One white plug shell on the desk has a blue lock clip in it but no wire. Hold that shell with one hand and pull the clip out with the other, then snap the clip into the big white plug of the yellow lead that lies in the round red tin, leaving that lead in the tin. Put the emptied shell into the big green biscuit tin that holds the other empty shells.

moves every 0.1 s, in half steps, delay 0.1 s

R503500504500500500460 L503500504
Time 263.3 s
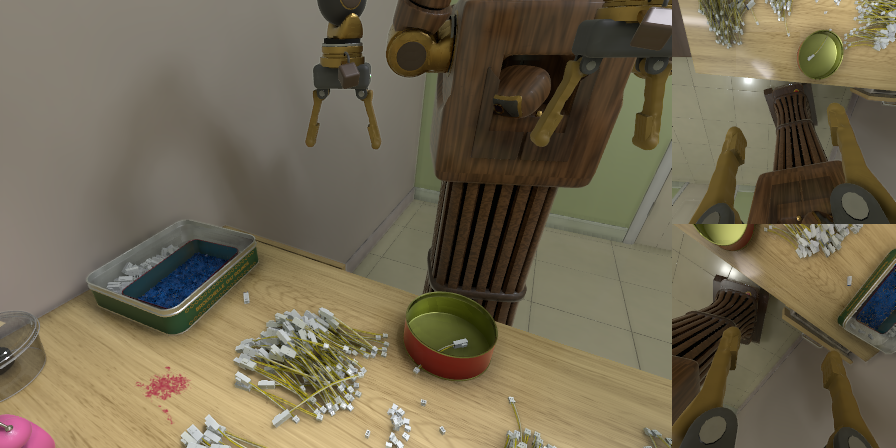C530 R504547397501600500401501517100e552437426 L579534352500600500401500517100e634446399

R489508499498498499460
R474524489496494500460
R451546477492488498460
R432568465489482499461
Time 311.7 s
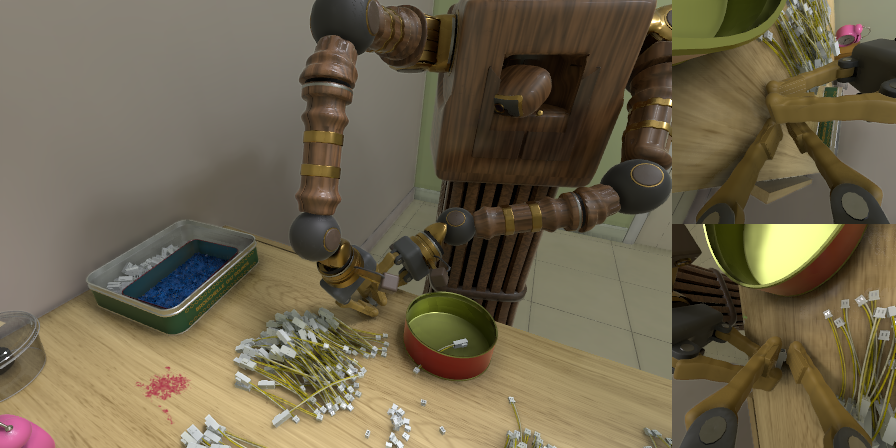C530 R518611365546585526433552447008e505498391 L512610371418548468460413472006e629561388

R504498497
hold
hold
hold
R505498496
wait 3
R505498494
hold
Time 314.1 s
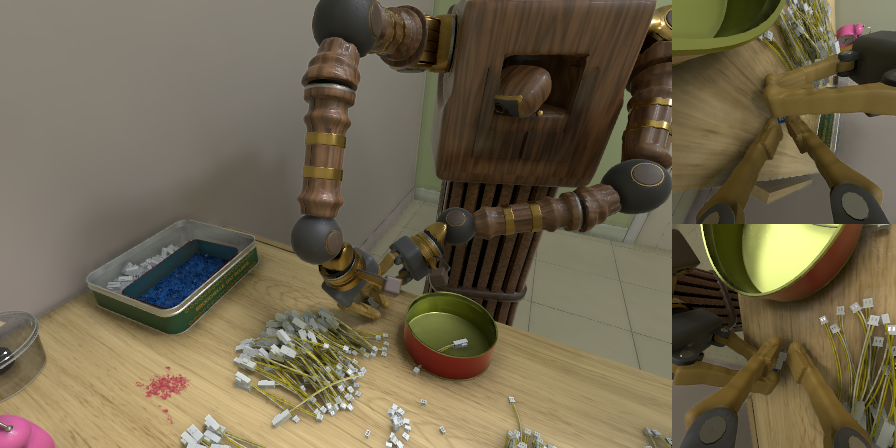C530 R519611363546585526433552447008e506499391 L512610371419549468460413471006e629560387

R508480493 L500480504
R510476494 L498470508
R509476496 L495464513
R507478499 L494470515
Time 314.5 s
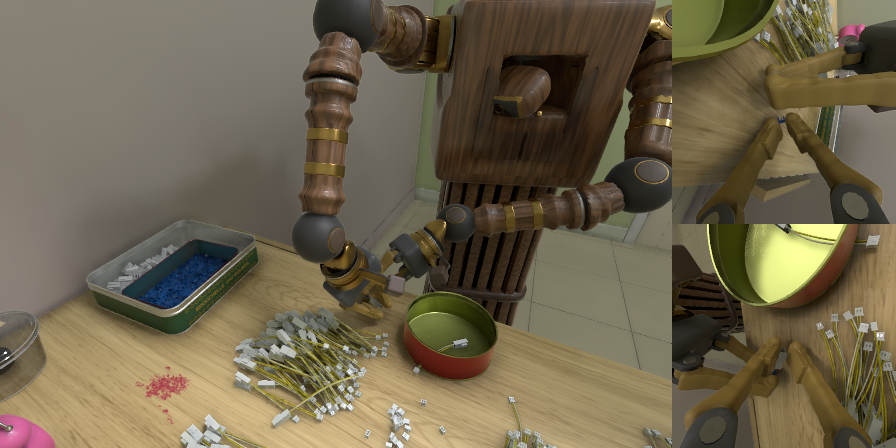C530 R520608361546585526433552447009e507496390 L512608372419550469459414470006e629558385

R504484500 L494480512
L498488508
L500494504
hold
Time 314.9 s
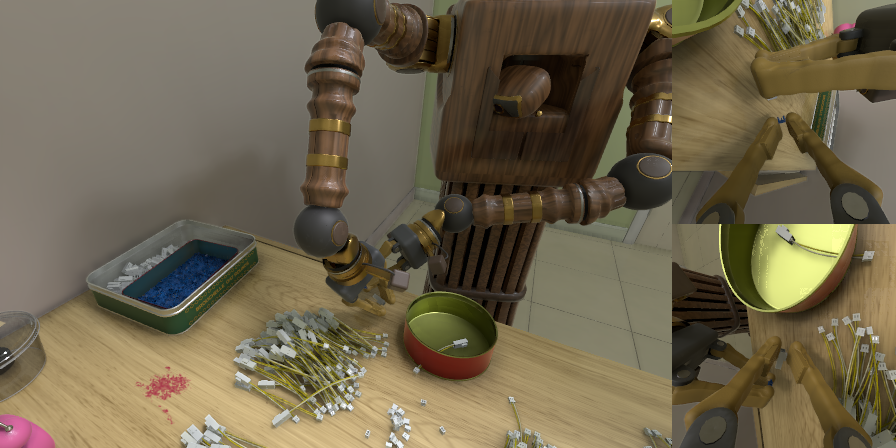C530 R521606360546585526433552447009e507495391 L511604373419550469459414470008e628557384

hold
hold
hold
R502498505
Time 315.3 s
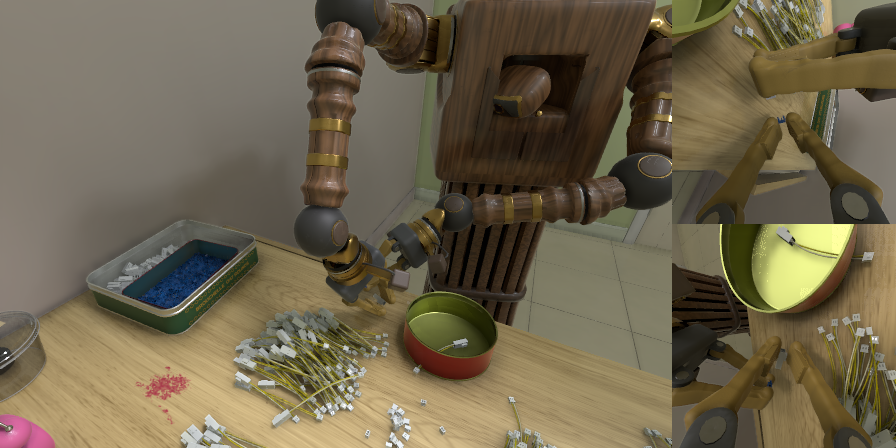C530 R521606360546585526433552447008e507495391 L511604373419550469459414470008e628557384

R504498506
hold
hold
hold
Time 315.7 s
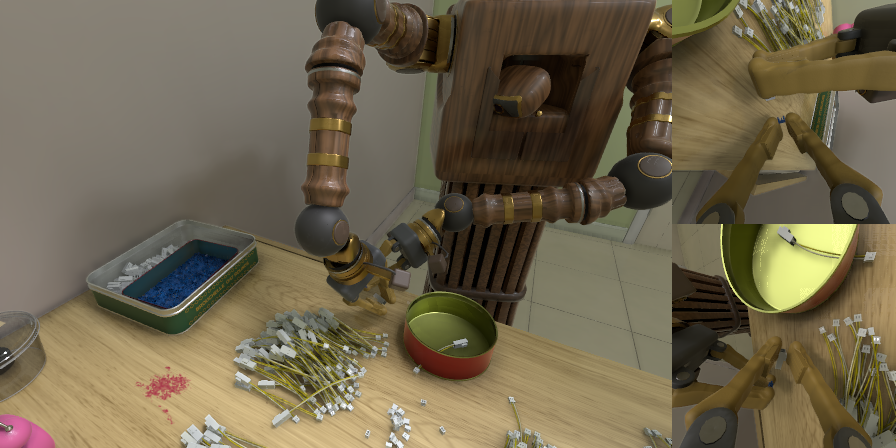C530 R522606361546585526433552447008e507494391 L511604373419550469459414470006e628557384

R483482503496494500500 L516492508
R463468501488486501500 L529482510
R436460506477470502500 L537476510
R416460511466452505500 L538476506
R401470519461438507500 L533482501
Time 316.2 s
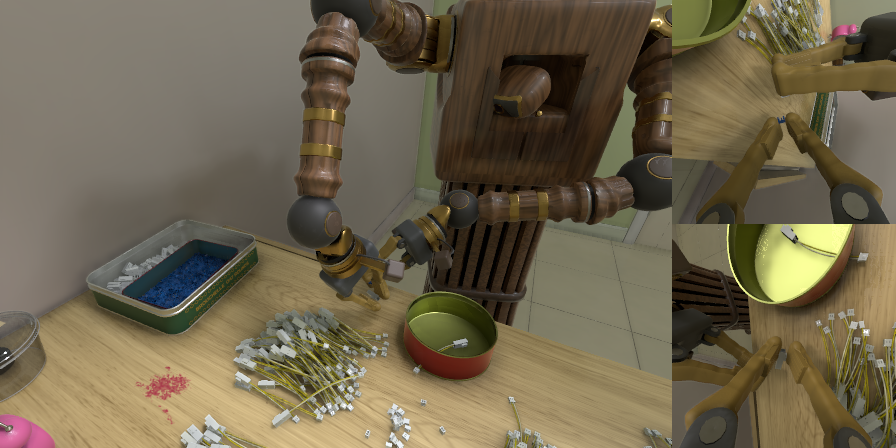C530 R516602360543587524438548437008e503490394 L515602374419550469459414470006e632556381

R393478524457430509500 L527484496
R393488528458426512500 L520488492
R393496528460424513500e461502527 L514490489
R395506529461422514500e466510523 L510492489
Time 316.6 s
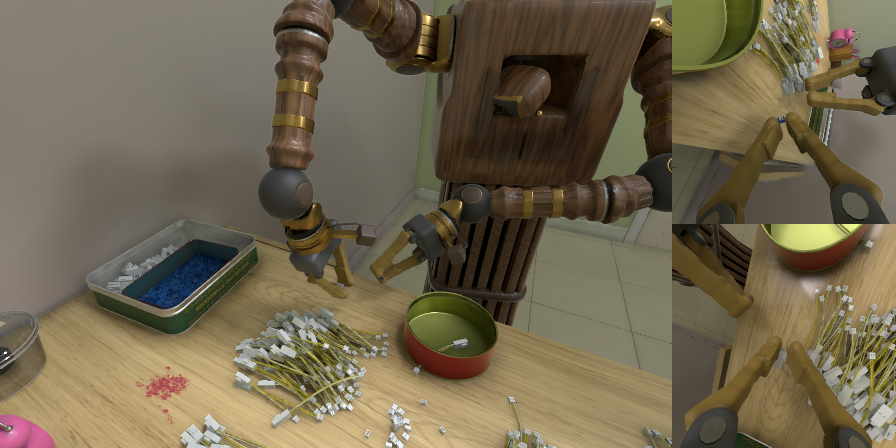C530 R499598364531593517465528410008e495484401 L519599373419550469459414470006e636555379

R397516530465420516500e464520522 L508494488
R401528530468420519500 L507496486
R406538530470422518500 L505498487
R421546527477434518500 L504498488
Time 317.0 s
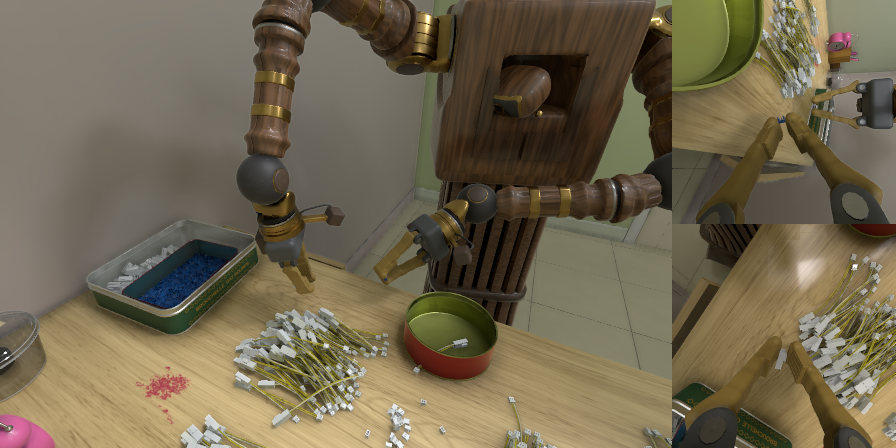C530 R483601368518598509505508400008e489484407 L520599370419550469459414470006e637553378

R438552520484450514500 L502500492
R459548515488466510500 L502500496
R477542510492480507500
R489530508
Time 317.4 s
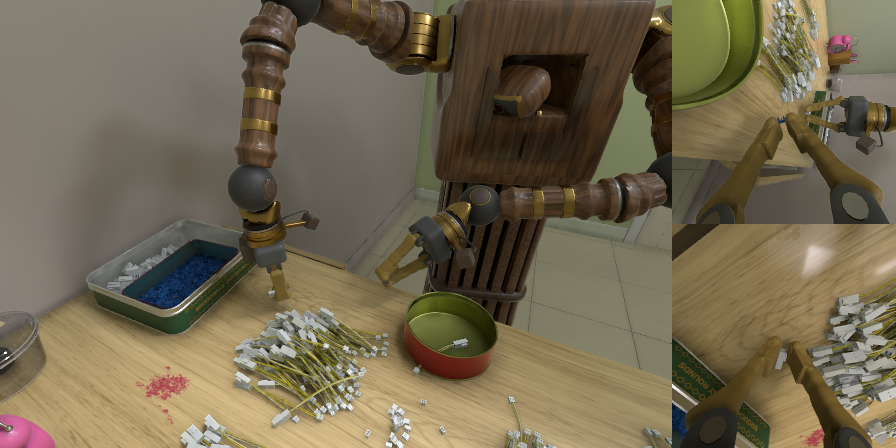C530 R474609370509599504532501405008e485490409 L520599368419550469459414470006e637553377

R495522504
R498512504499498502500
hold
hold
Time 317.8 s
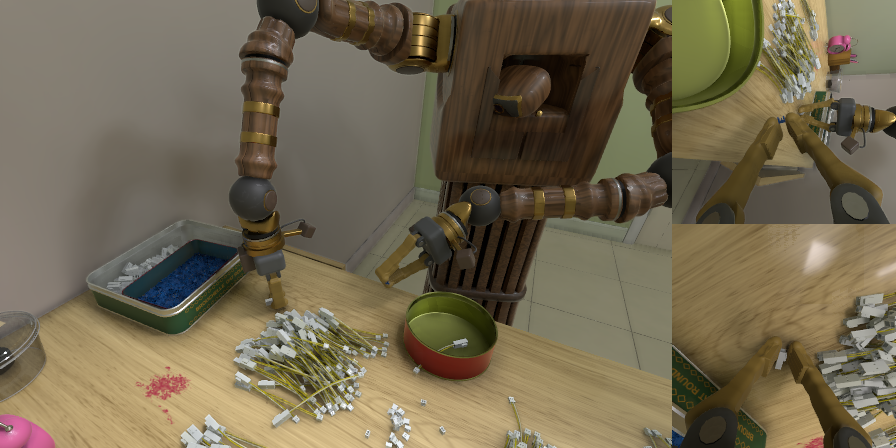C530 R473613371508600503534500406008e484492409 L520599368419550469459414470006e637553377

hold
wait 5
R503498504500500500512
hold
hold
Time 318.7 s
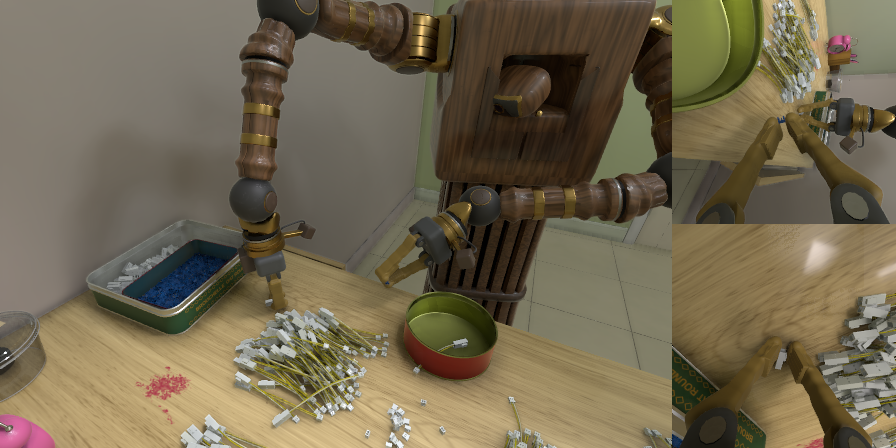C530 R473613371508600503535500406011e484492409 L520599368419550469459414470006e637553377

hold
hold
hold
R501478507
R506452505
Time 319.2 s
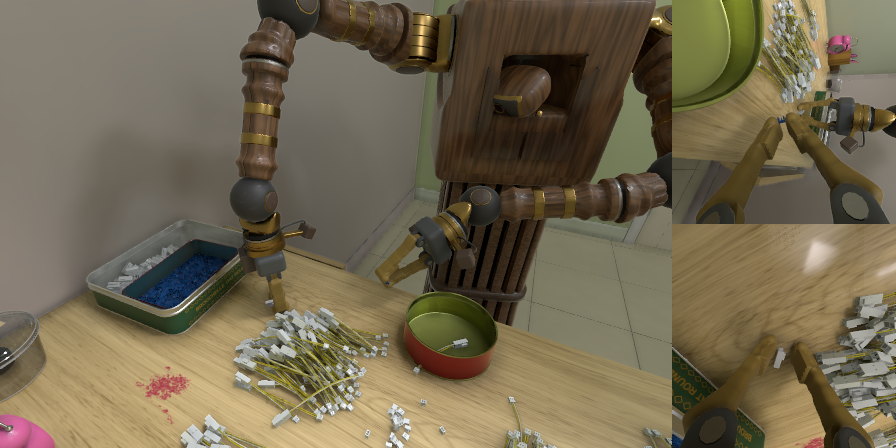C530 R473613370508600503535500406020e484492409 L520599368419550469459414470006e637553377

R522418496
R544398489499502502500
R571394480
R594402474500502504500
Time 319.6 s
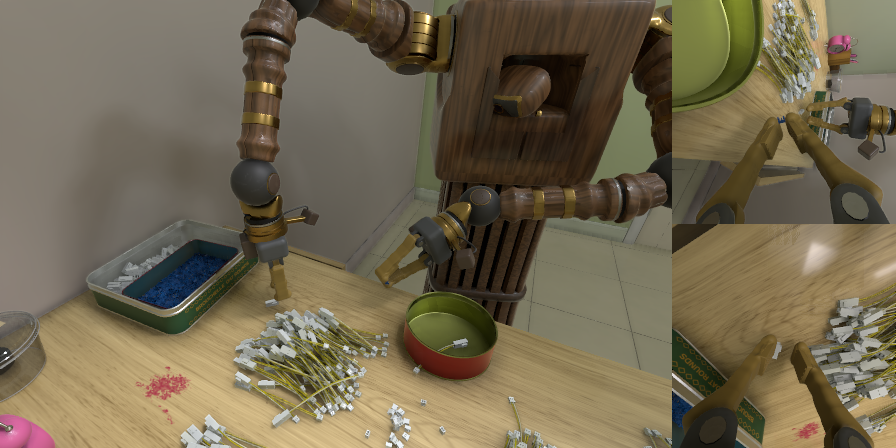C530 R477602369508600502534499406020e488480410 L520599368419550469459414470006e637553377

R616418467500502504500
R629436463500504504500e603456445
R639454461e607474440
R642468460498504504500
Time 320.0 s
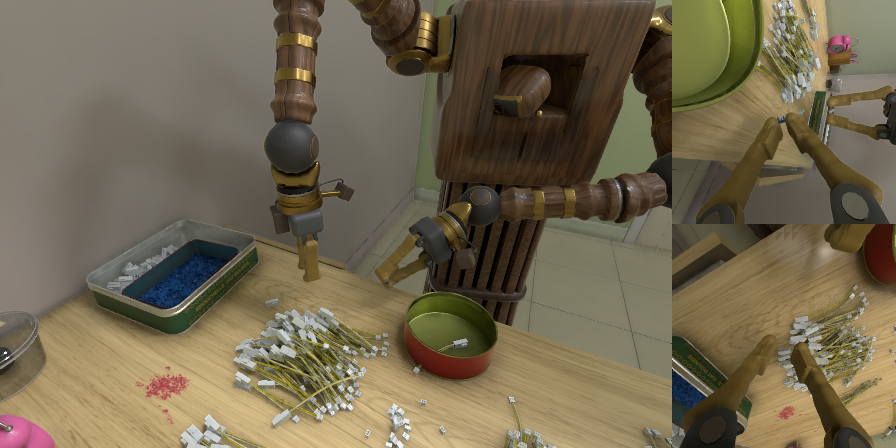C530 R494589364505600502532500405020e503468405 L520599368419550469459414470006e637553377

R644480459498504504500
R647490459498504504500
R648500457498504504500
R647510459499504502500
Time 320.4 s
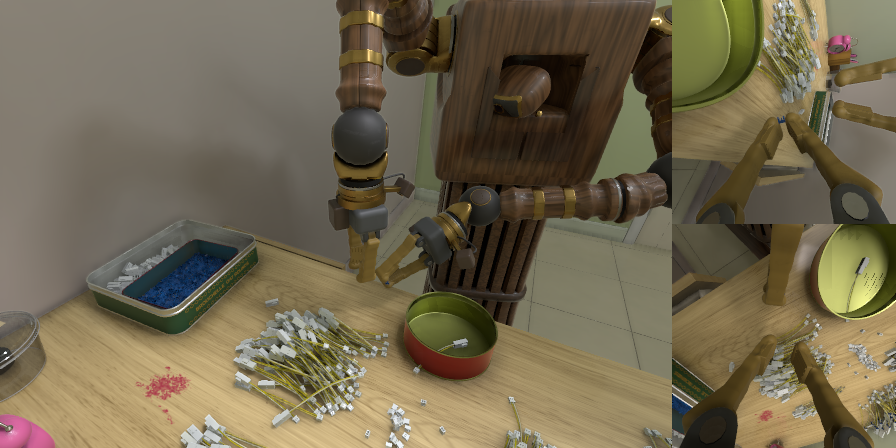C530 R516586356503600501530500405020e521465398 L520599368419550469459414470006e637553377

R645520458499504502500
R642528460498504504500
R628536465
R612542470
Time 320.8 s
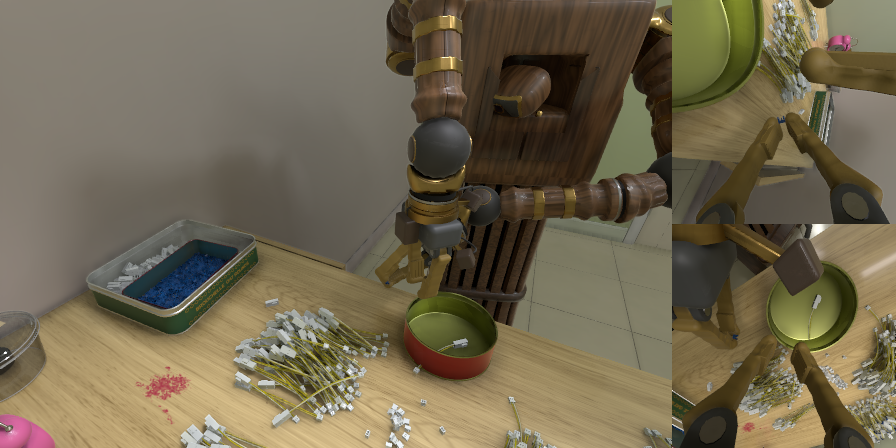C530 R539589349501600501528501404020e538469392 L520599368419550469459414470006e637553377

R583544479497502501500
R554542487
R530530493
hold
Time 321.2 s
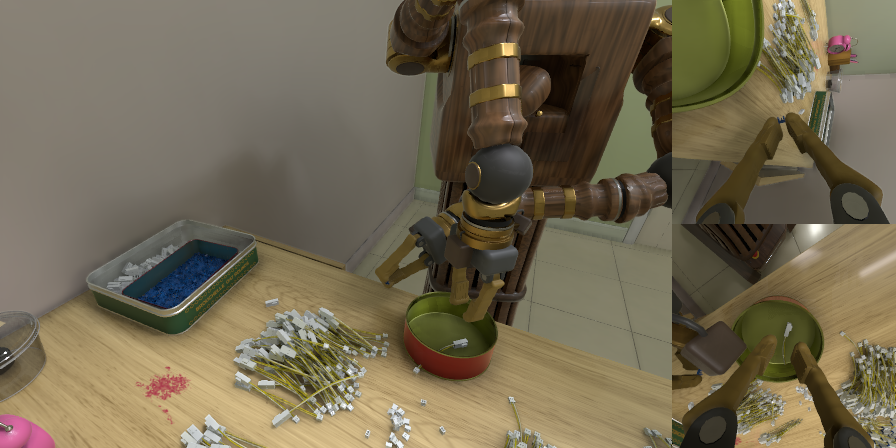C530 R551596345500600500527500404020e547476388 L520599368419550469459414470006e637553377

hold
hold
hold
R500508504
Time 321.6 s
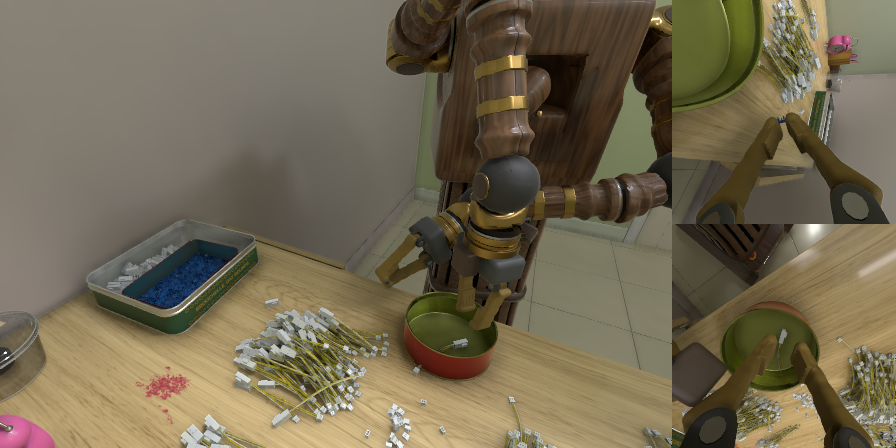C530 R552598345500600500527500404020e547477388 L520599368419550469459414470006e637553377

R500520504
R501534503
R501546503
R502552501
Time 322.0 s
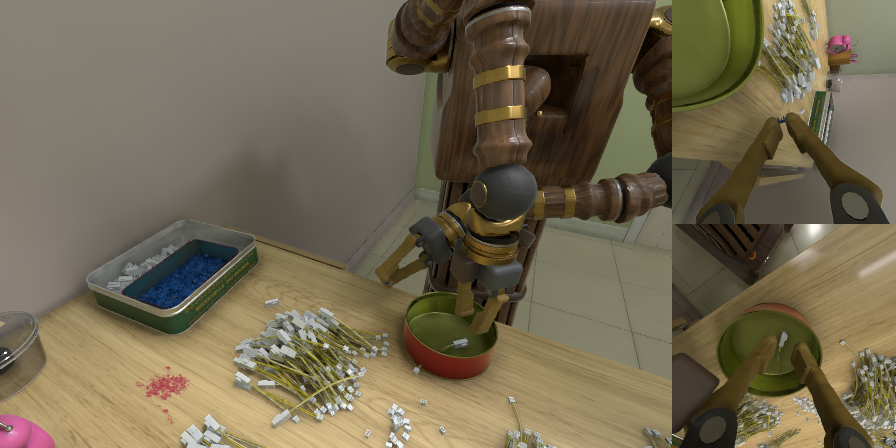C530 R552602345500600500527500404020e547480386 L520599368419550469459414470006e637553377

R501554503
R501546503
R501538503e502562483
R501528503
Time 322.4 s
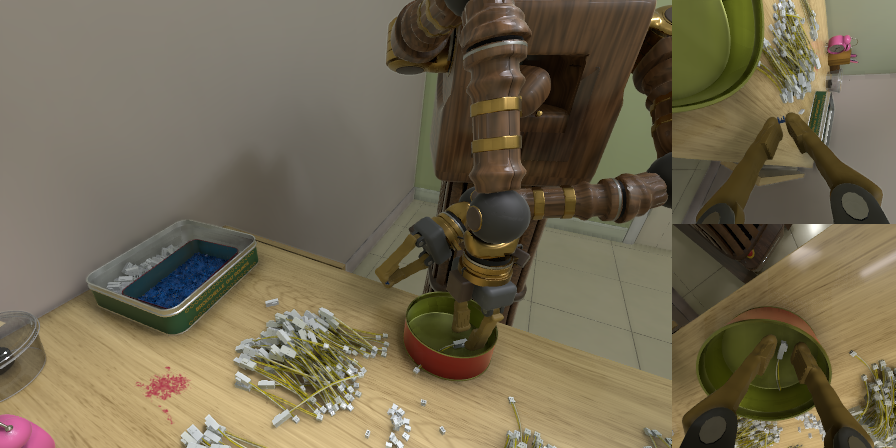C530 R552610344500600500527500404020e548487384 L520599368419550469459414470006e637553377

R503520504
hold
hold
hold
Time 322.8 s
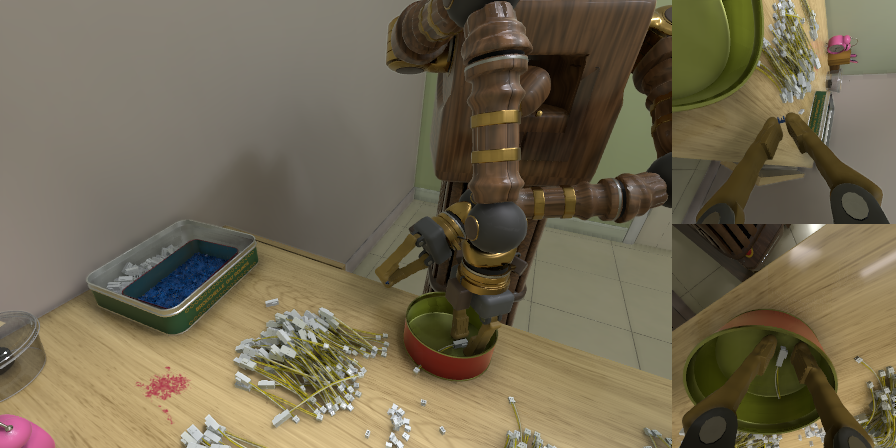C530 R552612344500600500527500404020e549489383 L520598368419550469459414470006e637553377

R502502505500500500490
R502504505500500500490
R500504504500500500491
R501502503500500500489
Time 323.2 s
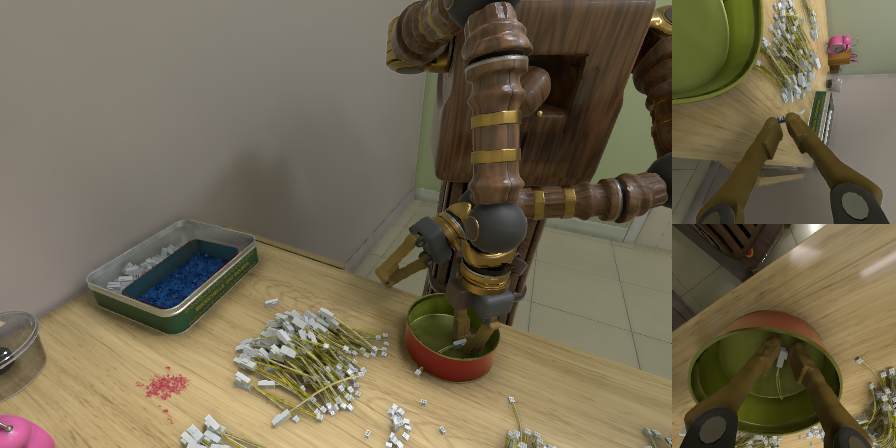C530 R552613344500600500527500404009e549489383 L520599368419550469459414470006e637553377

hold
hold
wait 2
R499498502502514496500 L505498503498498499500
R499496497503528495500 L510494503497498496500
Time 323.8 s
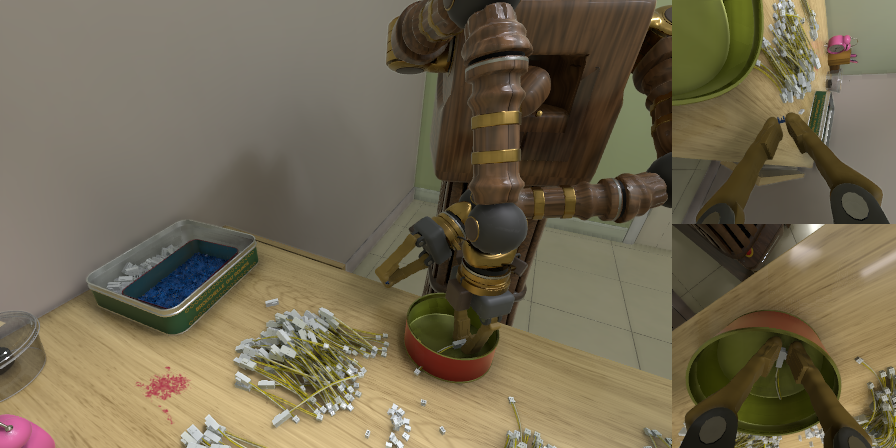C530 R552613344500600500527500404008e549489383 L520599368419550469459414470006e637553377

R496496494503550495500 L519488503498496495500
R494496490502564496500 L524482501497496492500
R490496488501576498500 L531478500497496489500
R489496487498584499500 L535476498496494487500
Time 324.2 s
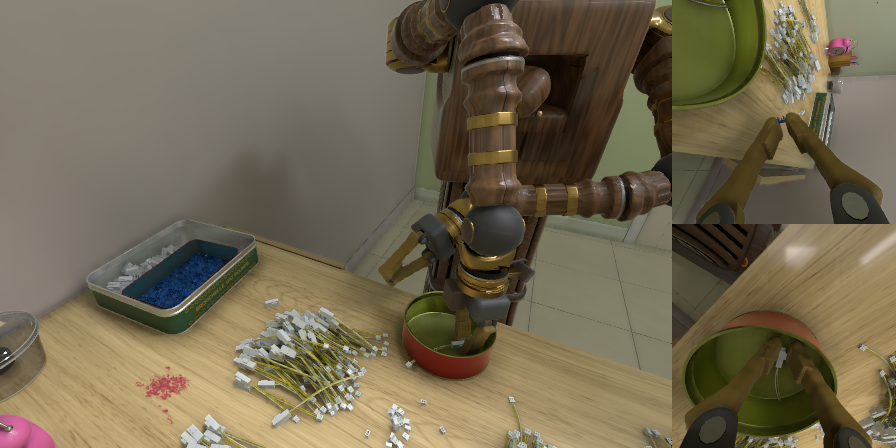C530 R552612343502600501501501400008e548490383 L523597368421551467457415470006e639551375

R486496488498588499500 L538474497495494484500
R486494488499588497500 L543472495496492482500e512464477
R482490491501586489500 L551470492495492479500
R481482493502580479500 L558470487495490475500
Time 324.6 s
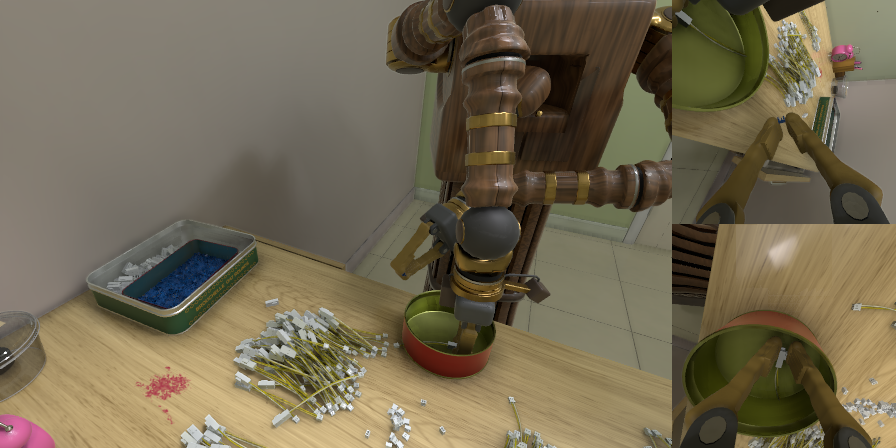C530 R549612340503600499456501410008e548491383 L529593367427557463451418470006e641545372

R483472498509558460500 L563472478492488471500
R489464503517532441500 L563478474492486467500
R492458507524508431500 L557488468492486467500
R491458509528492429500 L544500466494488472500
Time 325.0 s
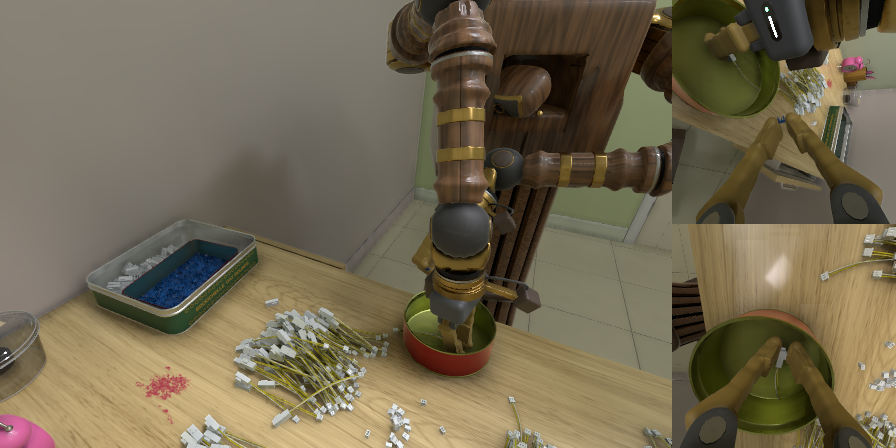C530 R548609340525597502433518428008e530491384 L538589363438565456442424470006e642537368

R490460511528482431500 L530516464494490477500
R491464513527478438500 L517528462496492482500
R491470513526478446500 L503542459497494485500e482512509
R493474514521480455500 L493552456497496487500
